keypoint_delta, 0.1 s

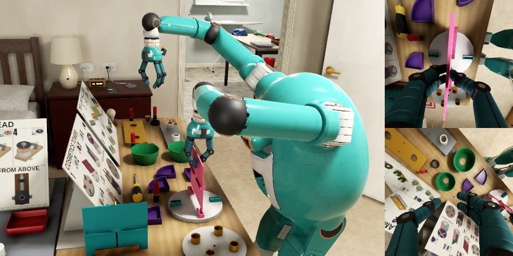R -149 382 1438, 0 100 -1, 84 0 -54, 29, tips 0 -23 145, 12 23 146, -12 23 146. L 34 549 1087, -6 100 -1, 97 6 23, 0, tips 0 7 145, 12 -7 146, -12 -7 146. Base. Camera 1524, 1 37 93, 100 -3 0

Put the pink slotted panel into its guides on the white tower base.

R500500500496500502504500498t500500500i500500500m500500500 L501504499498500499498500499t500473483i500521489m500522489 B500500500
